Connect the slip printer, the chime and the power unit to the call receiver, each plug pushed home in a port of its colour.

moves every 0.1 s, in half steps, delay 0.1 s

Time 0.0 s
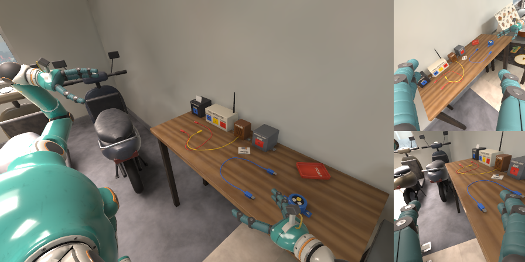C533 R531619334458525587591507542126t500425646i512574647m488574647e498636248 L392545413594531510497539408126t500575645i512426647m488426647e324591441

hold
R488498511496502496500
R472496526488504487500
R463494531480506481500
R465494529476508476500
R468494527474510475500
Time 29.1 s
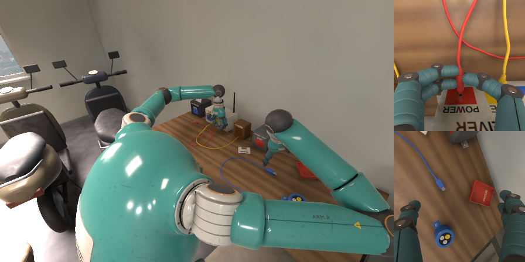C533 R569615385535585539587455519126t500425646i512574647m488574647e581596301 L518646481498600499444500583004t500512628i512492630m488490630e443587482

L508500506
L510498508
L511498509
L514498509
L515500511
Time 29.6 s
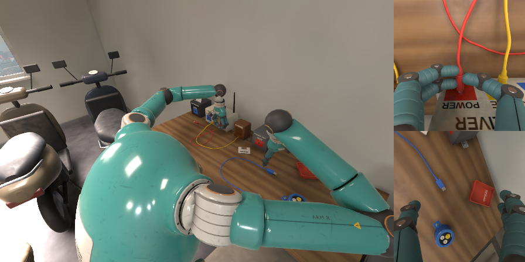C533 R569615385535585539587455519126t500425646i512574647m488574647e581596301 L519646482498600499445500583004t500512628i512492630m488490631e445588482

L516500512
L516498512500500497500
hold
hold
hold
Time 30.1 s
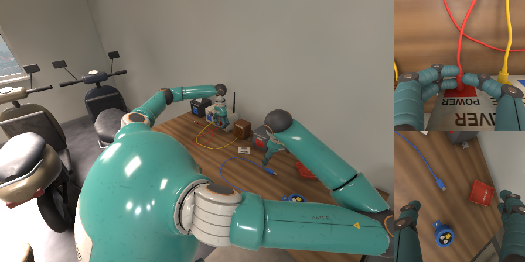C533 R569615385535585539587455519126t500425646i512574647m488574647e581596301 L520646483499600499445500583004t500512629i512492630m488490631e446588482

hold
L503498500
L496500496
L496500496
hold
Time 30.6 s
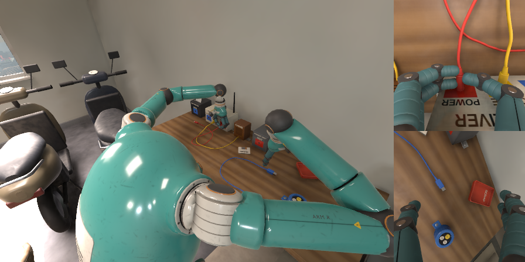C533 R569616385535585539587455519126t500425646i512574647m488574647e581596301 L520646483499600500444500583004t500512629i512492630m488491631e445588482

hold
L499500499500500500500
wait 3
Lt500486491i500512494m500513493
Lt500489493i500508495m500509494
Lt500498498i500499499m500501498
Lt500505501i500492501m500493500
Lt500507502i500490501m500492500
Lt500507501i500490501m500491500
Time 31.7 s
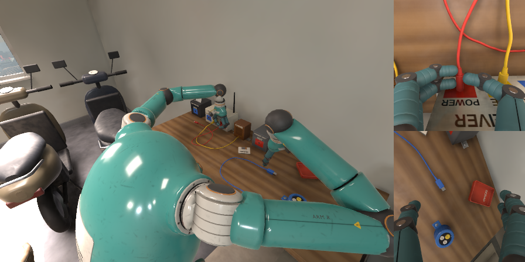C533 R569616385535585539587455519126t500425646i512574647m488574647e581596301 L520646483499600499444500583010t500515629i512488630m488487630e445588482

Li500495500m500495500
Lt500501500m500498500
L500498500
L482484489501500499500t500499500i500501500m500501500
L463466477504498496500
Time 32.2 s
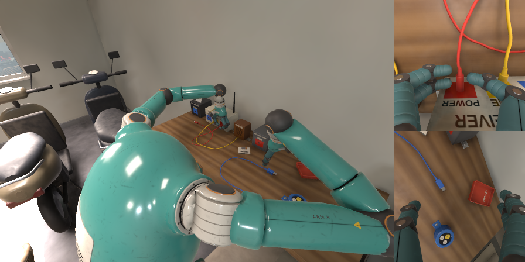C533 R569616385535585539587455519126t500425646i512574647m488574647e581596301 L520646483499600499444500583021t500520630i512481630m488481631e445588482

L450458481512482489500
L449462492518466481500t500502500i500498500m500498500
L456472505520456477500
L462482515517454477500
L465488524513452475500
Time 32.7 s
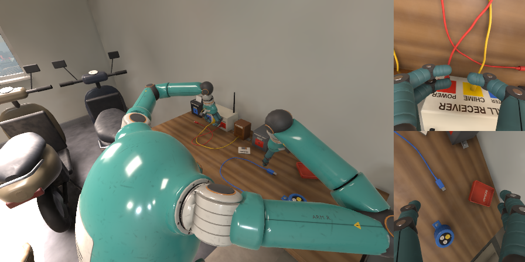C533 R569615385535585539587455519126t500425646i512574647m488574647e581596301 L508636481512598515425499566023t500521630i512480631m488480631e428581484

L463490528508450474500
L466492531504450475500
L466494534500450476500
L468498537493450480500
L468498539490448482500
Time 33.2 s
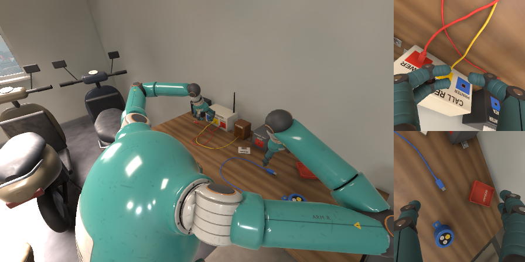C533 R569616385535585539587455519126t500425646i512574647m488574647e581596301 L499634489524593528405516526024t500521630i512480631m488480631e411577481

L471500540484448488500
L471502540479450492500
L474502540475450496500
L475504541473450500500e506498500
L478508539474452504500e514502504
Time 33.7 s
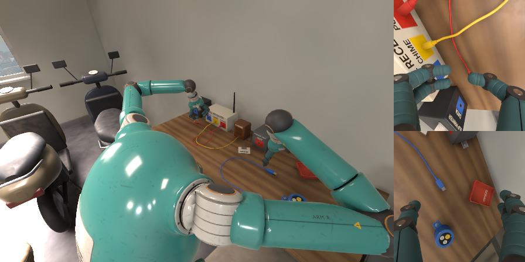C533 R569615385535585539587455519126t500425646i512574647m488574647e581596301 L491634499520595523405524480024t500521630i512480631m488480631e405575479

L478514539473452509500e524510508
L480524537474456513500
L483532537474460516500
L484538530480474513500
L489538521491490508500
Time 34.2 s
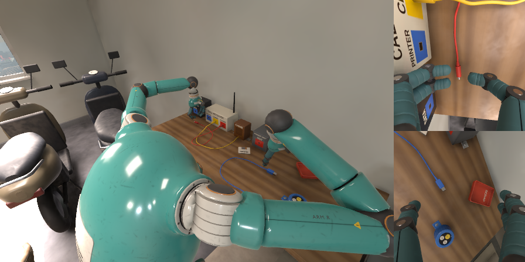C533 R569615385535585539587455519126t500425646i512574647m488574647e581596301 L485641510503600502423504436024t500521630i512480631m488480631e412579482

L494526511498498504500
L498510504
hold
hold
hold
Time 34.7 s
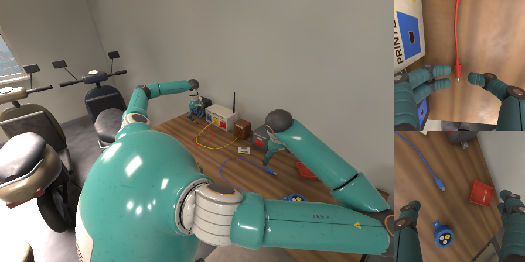C533 R569615385535585539587455519126t500425646i512574647m488574647e581596301 L484645512500600500425500434024t500521630i512480631m488480631e415582482

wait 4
L504520504500502500500
L507538507
L507544505
L504536502
L503528500
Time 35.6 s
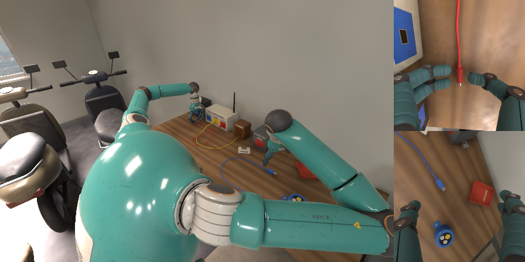C533 R569615385535585539587455519126t500425646i512574647m488574647e581596301 L484651513501600500424500435024t500521630i512480631m488480631e415584483

L503520497
hold
L503504497
Lt500495500i500504500m500504500
Lt500494500i500505500m500505500
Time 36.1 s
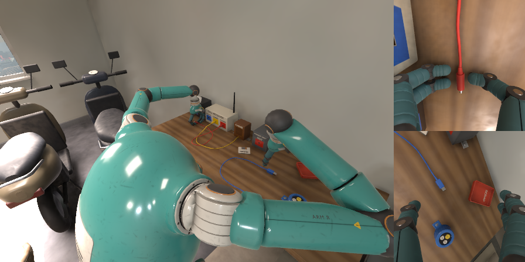C533 R569615385535585539587455519126t500425646i512574647m488574647e581596301 L484655513501600500424500435024t500521629i512480631m488480631e416586483

Li500505500m500505500
Lt500497500i500505500m500505500
Lt500498500i500505500m500505500
Lt500498500i500505500m500505500
Lt500497500i500505500m500505500
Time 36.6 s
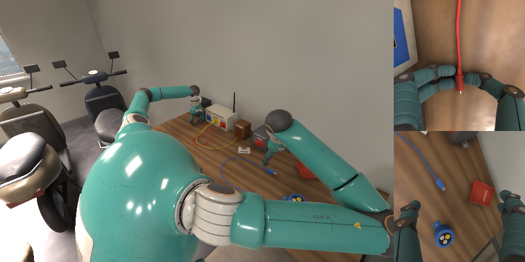C533 R569616385535585539587455519126t500425646i512574647m488574647e581596301 L485655513501600500424500435010t500515629i512487631m488487630e416586483

Lt500500501i500505500m500505500
Lt500499499i500502499m500501499
Lt500492495i500507496m500507496
Lt500486492i500511494m500511494
Lt500485491i500512493m500512493
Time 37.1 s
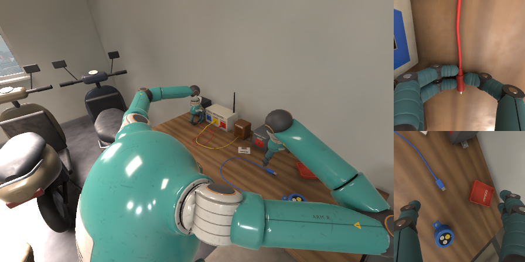C533 R569616385535585539587455519126t500425646i512574647m488574647e581596301 L485655512500600500424500435006t500513629i512491630m488490630e416586483

hold
Lm500512494
hold
hold
L500466500
L500430497503502497500
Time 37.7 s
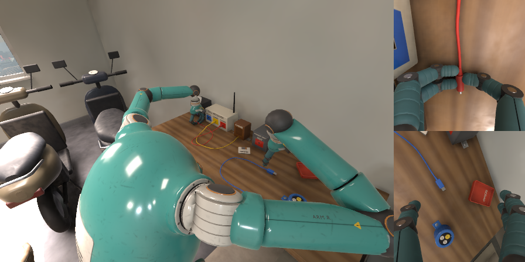C533 R569616385535585539587455519126t500425646i512574647m488574647e581596301 L485655512500600500424500435004t500512628i512491630m488490630e416586483

L503402492508506490500
L504396483512508484500e460450488
L507394478515514481500e455450484
L510398472518520481500e457458482
L514406471521524481500e463462483
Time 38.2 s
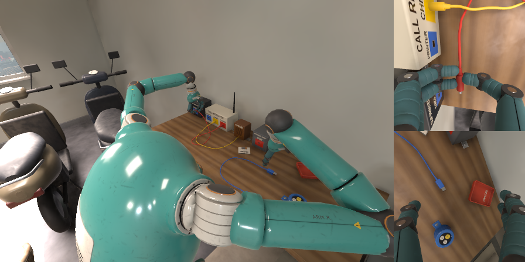C533 R569615385535585539587455519126t500425646i512574647m488574647e581596301 L486628509513599509420516443004t500512628i512491630m488490630e409575480

L514414468522526483500
L517416463521526484500
L519420458522526486500
L523420454523526487500
L528422450525526488500
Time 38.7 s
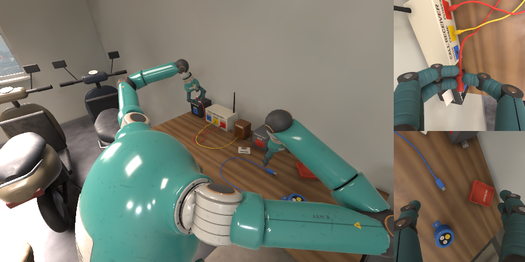C533 R569616385535585539587455519126t500425646i512574647m488574647e581595300 L491605500532592524413538469004t500512628i512491630m488490630e401567476

L534426442525526491500
L539430435523528493500
L543434431523528495500
L549442426523526498500
L556454422521526502500e581490515
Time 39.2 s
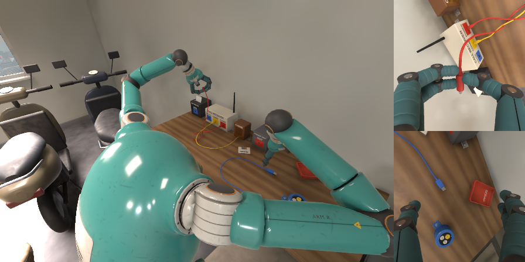C533 R569615385535585539587455519126t500425646i512574647m488574647e581595301 L502585483545583534412548501004t500512628i512491630m488490630e406565477

L561468418521526505500
L562484414518526508500
L564498413514526512500
L564516415512526516500
L564528418510526518500
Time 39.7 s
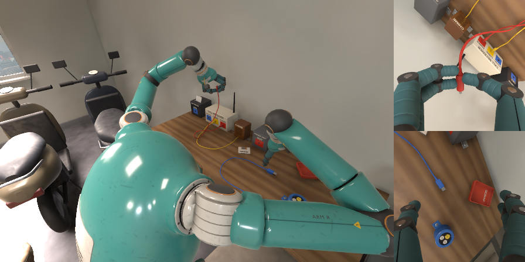C533 R569615385535585539587455519126t500425646i512574647m488574647e581596301 L517579463548580536413540527004t500512628i512491630m488490630e432563480

L561542421506526522500e594492479
L555550423503528524500e581482473
L550558430500528524500e576496471
L546564437499528525500e574512474
L542570445496526525500
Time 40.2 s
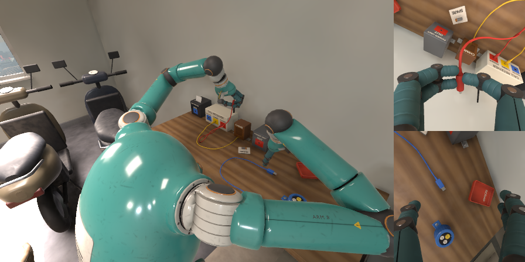C533 R569615385535585539587455519126t500425646i512574647m488574647e581596301 L533593440538588529417518553004t500512628i512491630m488490630e457561474

L541572452494526527500
L540576461492526526500
L538578468490526525500
L535584476490526525500
L535586485489526524500
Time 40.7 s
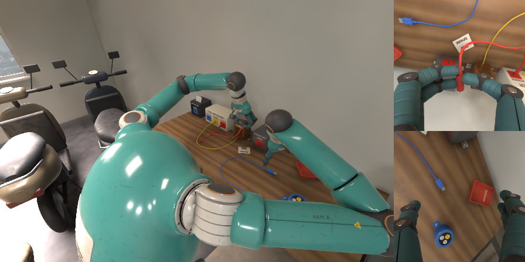C533 R569615385535585539587455519126t500425646i512574647m488574647e581596301 L543613428520597515430503571004t500512628i512491630m488490630e474569467

L536592492486524523500
L536598498485520522500e535550476
L534592505488514519500
L528578510491508514500
L521562511494504508500
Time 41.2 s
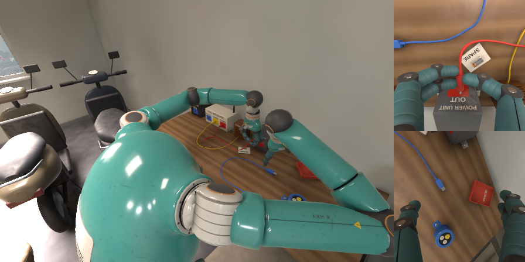C533 R569615385535585539587455519126t500425646i512574647m488574647e581595301 L552638427501600502444499583004t500512628i512491630m488490630e484583461

L514544509
L507522505
L503506503
hold
L500500500
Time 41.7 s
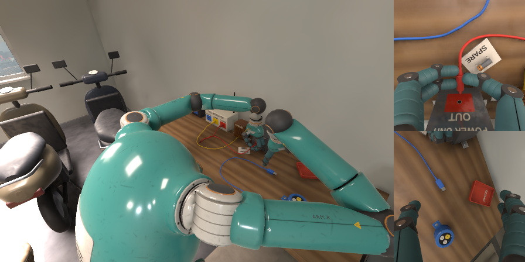C533 R569615385535585539587455519126t500425646i512574647m488574647e581595301 L555646428499600500445500583004t500512628i512491630m488490630e486589459

hold
L503500503
L507500505
L508500503
L510500505500500497500
L510500505
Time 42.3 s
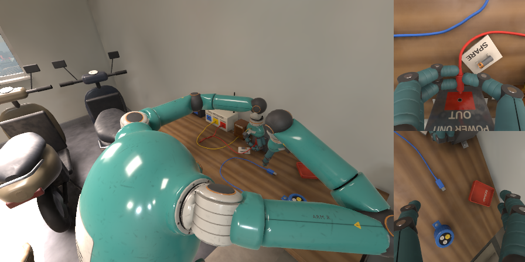C533 R569616385535585539587455519126t500425646i512574647m488574647e581596301 L556646429499600500445500583004t500512628i512491630m488490630e487589458

L508500506
L508498506
L508498506
L508500506
L510500508
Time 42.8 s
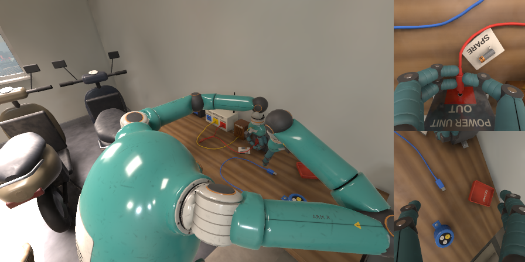C533 R569616385535585539587455519126t500425646i512574647m488574647e581595301 L558646430500600500445500583004t500512628i512491630m488490630e488589457

L510500508
L510500508
L511500509
L512498511
L514498512
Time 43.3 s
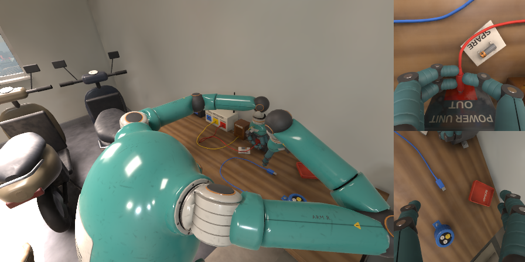C533 R569615385535585539587455519126t500425646i512574647m488574647e581596301 L560646432500600500445500583004t500512628i512491630m488491630e489589456

L515500513501500499500
L515500513
hold
hold
L503500503
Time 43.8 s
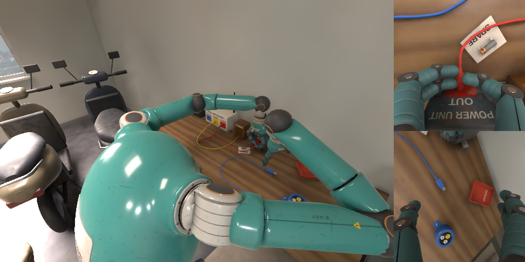C533 R569615385535585539587455519126t500425646i512574647m488574647e581596301 L561646432500600500445500584004t500512629i512491630m488491631e490589455

L496500498
L494500497
hold
hold
R515492478499500499500e496470463 Li500512494m500512493
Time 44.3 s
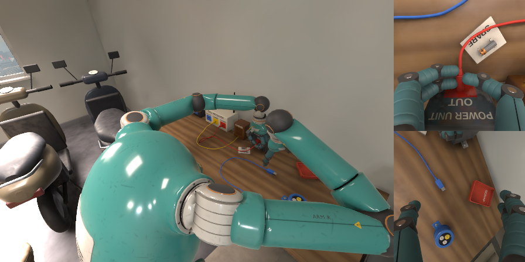C533 R569616385535585539587455519126t500425646i512574647m488574647e581595301 L561646432501600500445500583004t500512629i512492630m488490631e489589456

R533486454496502496500e491452433 L495496494t500491494i500507496m500508495
R549478434492504491500 L483480478500504497500t500500498i500497499m500499498
R556478425488504489500 L469466460500510494500t500506501i500491500m500492499
R558474421488504487500 L471462450501528489500t500507500i500489501m500491500e482478519
R559476419488506484500 L485472454504544486500t500504501i500494501m500494501
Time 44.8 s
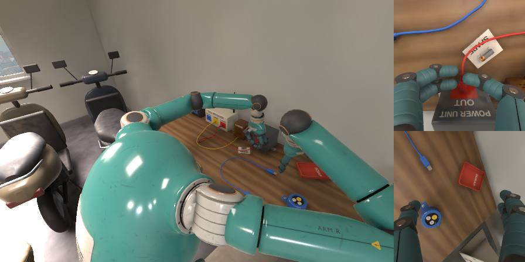C533 R579612372540585534585452520126t500425646i512574647m488574647e578586285 L558643429503600500448501585007t500514628i512490629m488489629e487587458

R560476424490506482500 L498482459506552486500t500507501i500492501m500492501
R560478427490506482500 L502488460508556488500
R554478429491504481500 L505490461509556489500
R547480439494504484500 L506494459509556492500i500498500m500498500
R538484452496502490500 L510496461509556498500
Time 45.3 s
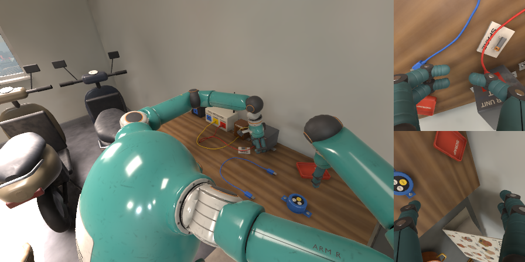C533 R596605350556579523577439521126t500425646i512574647m488574647e566572264 L557637416516599502497499600028t500523630i512478631m488478631e486585459

R529488466497502494500 L513500461510556502500
R515494481 L513502461510556505500e527490470
L513504461508556509500e529490466
L515506462505556512500e530496459
L516508461505556514500
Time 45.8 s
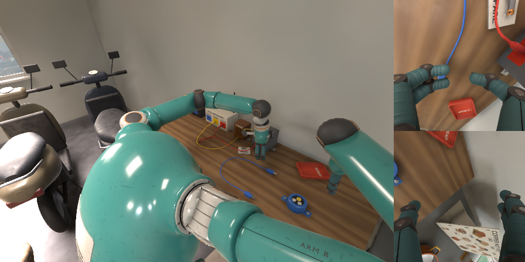C533 R602603343559578521575437521126t500425646i512574647m488574647e556561257 L560637407514599501544493590028t500524630i512478631m488478631e492583452

L516516461503554516500
L515526462502548517500
L514530468501532513500
L510532475501514507500
L505522487
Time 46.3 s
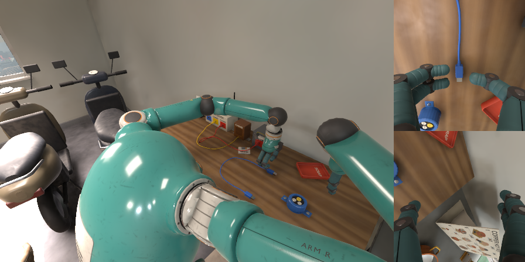C533 R602603343559578521575437521126t500425646i512574647m488574647e556561257 L564643396499600500579500561028t500524630i512478631m488478631e501585438

hold
hold
hold
L501518501499502499500
L503538503497504497500
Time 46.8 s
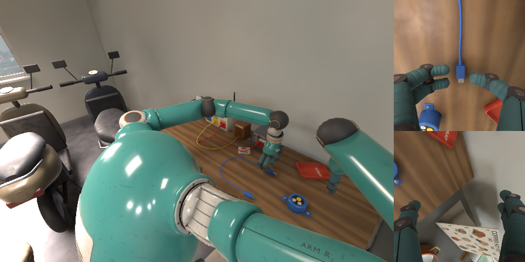C533 R601603343559578521575437521126t500425646i512574647m488574647e556561257 L564645395499600501579500561028t500524630i512478631m488478631e502587436

L500542503
L501534501
L500524500
L500516500
L500508500
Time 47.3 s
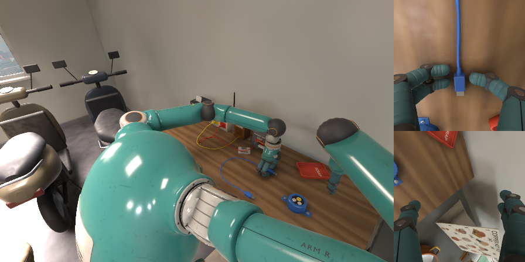C533 R601603343559578521575437521126t500425646i512574647m488574647e556561257 L564654395500600499580500560028t500524630i512478631m488478631e501592437

hold
Lt500494500i500504500m500504500
Lm500505500
Li500505500
Lt500497500i500504500m500505500
Li500504500m500505500
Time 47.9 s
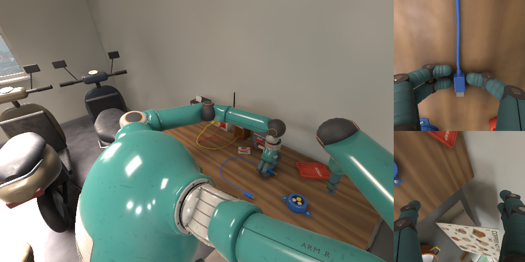C533 R601603343559578521575437521126t500425646i512574647m488574647e556561257 L564655395501600499580500560021t500519629i512481630m488481630e501592437

Lt500498500i500504500
Lt500497501i500504501m500504501
Li500504501m500504501
Lt500502500i500504500m500499500
Lt500502500i500505500m500499500
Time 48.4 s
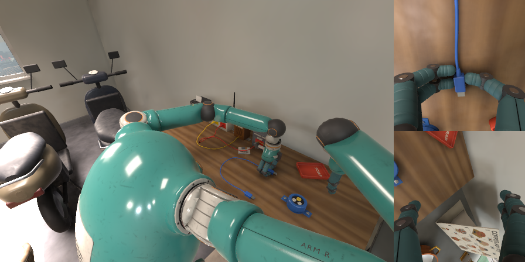C533 R601603343559578521575437521126t500425646i512574647m488574647e556561257 L564654395501600499580500559012t500516630i512487630m488487631e501592437

Lt500500499i500501500m500501500
Lt500493497i500503499m500506498
Lt500487494i500506497m500510496
Lt500484491i500510494m500513493
Li500511494
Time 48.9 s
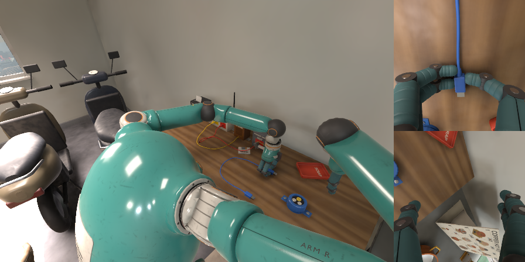C533 R601603343559578521575437521126t500425646i512574647m488574647e556561257 L564655395501600499580500559010t500515629i512490630m488488630e501592437

hold
Lm500514493
Lt500485491
hold
hold
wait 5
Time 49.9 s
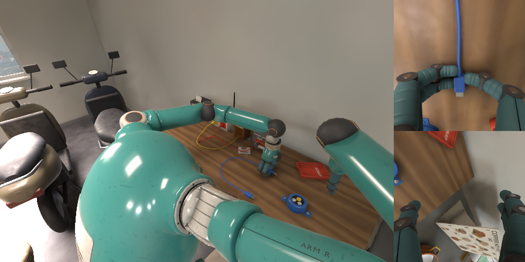C533 R601603343559578521575437521126t500425646i512574647m488574647e556561257 L564655395501600499580500559008t500514629i512491629m488487630e501592437

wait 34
L490472504
L478438506503500497500e489460526
L458418514505494490500e473446551
L438420521506488483500
L428430530507480478500
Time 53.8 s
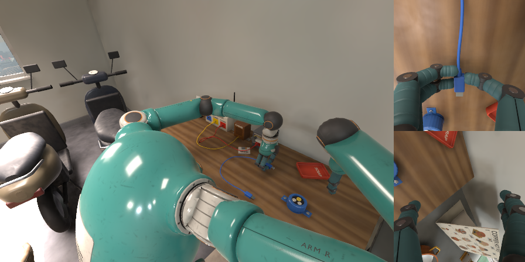C533 R602603343559578521575437521126t500425646i512574647m488574647e556561257 L560644397504600501579496561008t500514629i512491629m488487631e498586443

L428444533504474478500
L429454538502472479500
L431460541502470479500
L434466546501470477500
L434470552500470479500
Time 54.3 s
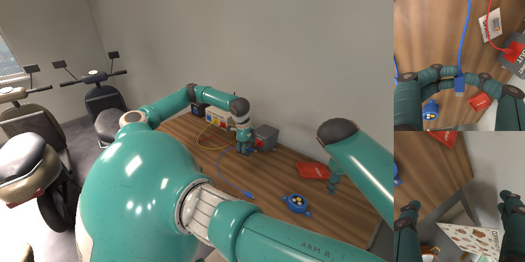C533 R602603343559578521575437521126t500425646i512574647m488574647e556561257 L541629406524597509560478577008t500514629i512491629m488487631e483577462

L437472562497468481500
L443476571494468481500e407486555
L447482578492468483500
L448486585492468485500
L453488591489468488500
